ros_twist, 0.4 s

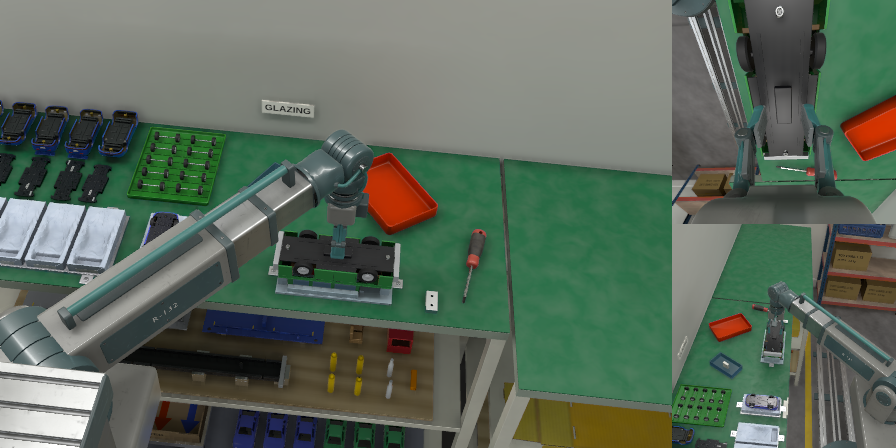R 494 -397 113, 0 0 -100, 100 1 0, 42. Base. Camera -562 -425 1337, 67 2 -74, 9 -99 5

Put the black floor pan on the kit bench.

twist: {linear: {x: 0.000, y: 0.000, z: -0.027}, angular: {x: 0.00, y: 0.00, z: 0.00}}
gripper: {position: 0.042}
cmd_vel: {linear: {x: 0.000, y: 0.000}, angular: {z: 0.000}}
